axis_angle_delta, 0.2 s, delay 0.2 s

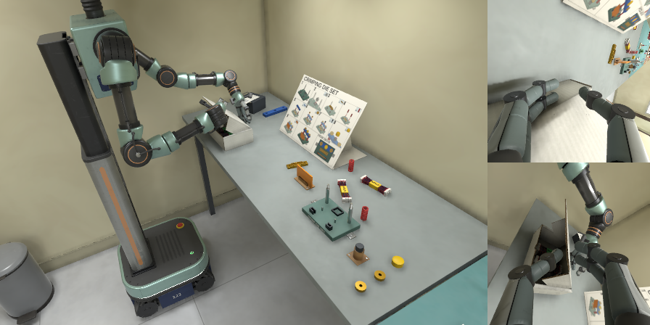R 425 -84 217, 33 89 -32, 68 1 74, 17, tips 0 -18 146, 12 17 147, -12 17 147. L 596 -10 85, 5 -69 -72, -3 -72 69, 30, tips 0 24 145, 12 -23 146, -12 -23 147. Base. Camera 18 -1342 815, 31 77 -56, 90 -42 -9

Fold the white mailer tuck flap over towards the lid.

right position: 0.8 2.1 -0.9; rotation: -0.53 -0.82 0.23 0.5; gripper: 0.2; thumb: 0.0 0.8 0.0; index: 0.0 -0.8 0.0; middle: 0.0 -0.8 0.0
left position: 0.1 0.1 -0.1; rotation: 0.99 0.12 -0.02 0.4; gripper: 3.0; thumb: 0.0 0.1 0.1; index: 0.0 0.0 0.0; middle: 0.0 0.0 0.0
base: 0.0 0.0 0.0
